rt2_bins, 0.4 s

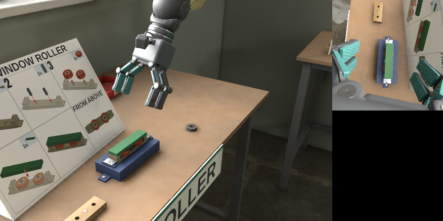R 714 180 181, 17 47 -87, 94 -33 1, 106. Camera 339 822 523, 37 -81 -45, -91 -42 1

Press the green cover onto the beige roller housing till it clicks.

0 124 125 148 129 127 119 0
